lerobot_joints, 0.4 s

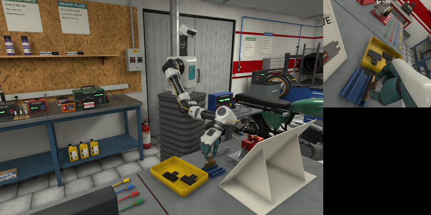R joints 36 14 57 -26 -98 95, 502 -461 70, 1 0 -100, -28 -96 0, 12, tips 15 27 125, 15 66 125, 7 43 74, -10 40 66, -22 39 59. Torso joints 452. Base. Camera 892 -1189 533, -68 69 -25, 72 69 -3
{"j1.pos": 35.6, "j2.pos": 13.8, "j3.pos": 57.4, "j4.pos": -25.6, "j5.pos": -97.9, "j6.pos": 95.1, "grip.pos": 13, "thumb_x.pos": 14.5, "thumb_y.pos": 27.4, "thumb_z.pos": 124.9, "index_x.pos": 14.8, "index_y.pos": 66.2, "index_z.pos": 125.5, "middle_x.pos": 6.6, "middle_y.pos": 43.1, "middle_z.pos": 73.6, "ring_x.pos": -10.0, "ring_y.pos": 39.8, "ring_z.pos": 65.6, "little_x.pos": -21.5, "little_y.pos": 39.4, "little_z.pos": 59.2, "t1.pos": 452.1, "forward.pos": 0.0, "left.pos": 0.0, "turn_left.pos": 0.0}

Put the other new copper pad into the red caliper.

{"j1.pos": 35.7, "j2.pos": 13.8, "j3.pos": 58.5, "j4.pos": -25.7, "j5.pos": -98.9, "j6.pos": 94.6, "grip.pos": 0, "thumb_x.pos": 16.5, "thumb_y.pos": 44.8, "thumb_z.pos": 119.5, "index_x.pos": 17.9, "index_y.pos": 49.9, "index_z.pos": 120.1, "middle_x.pos": 6.7, "middle_y.pos": 43.2, "middle_z.pos": 69.1, "ring_x.pos": -10.0, "ring_y.pos": 39.8, "ring_z.pos": 61.5, "little_x.pos": -21.0, "little_y.pos": 39.4, "little_z.pos": 56.7, "t1.pos": 452.1, "forward.pos": 0.0, "left.pos": 0.0, "turn_left.pos": 0.0}
